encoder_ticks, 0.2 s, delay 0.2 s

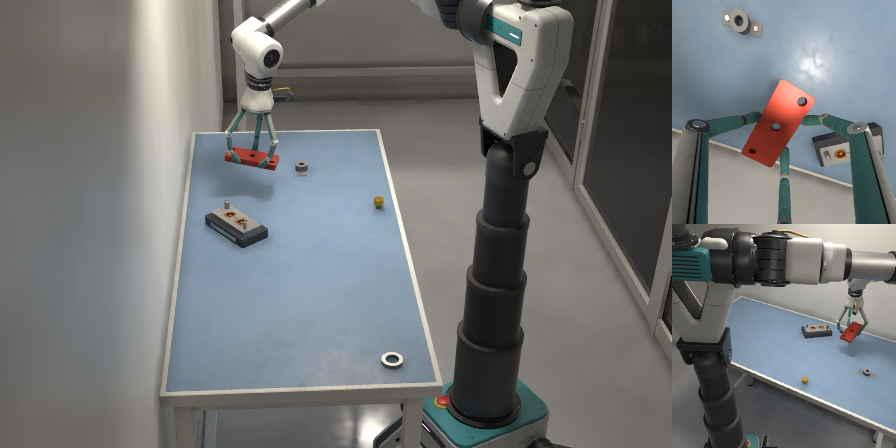R joints 67 90 -91 98 -101 62 138, 394 -536 958, 10 -9 -99, 59 81 -1, 63, tips 0 -45 199, 29 18 199, -29 18 198. Torso joints 527. Base. Camera 1282 1504 2113, -42 -75 -52, -88 48 1
2809,3067,1015,3161,902,2750,3619,63,0,-45,199,29,18,199,-29,18,198,527,0,0,2048

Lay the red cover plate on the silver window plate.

2815,3065,1038,3218,843,2765,3458,47,0,-23,196,22,2,196,-23,3,196,527,0,0,2048
